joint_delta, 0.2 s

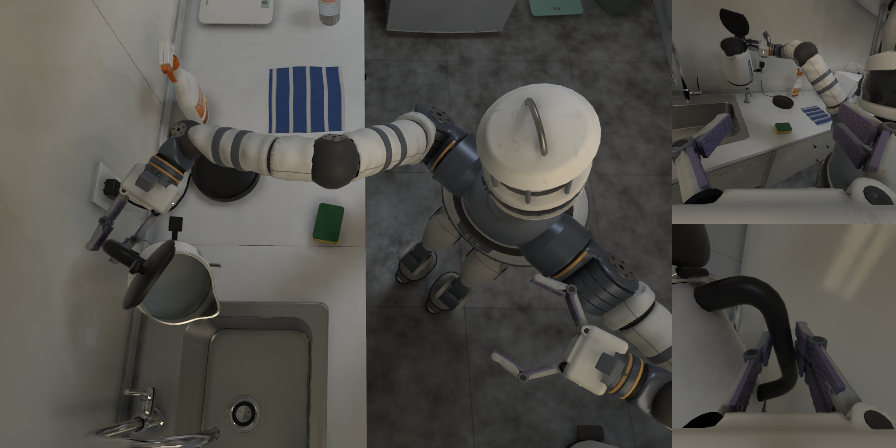R joints 148 1 -62 77 134 -76 57, 641 -425 364, 97 23 -8, 25 -91 34, 28. L joints 148 88 101 133 156 47 -8, 253 118 402, 22 -96 -20, -93 -27 24, 120. Torso joints 389. Camera 498 -12 1104, -21 -22 -95, -72 70 -1

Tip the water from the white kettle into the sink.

R463507517360501568511472 L499503499502502501497500
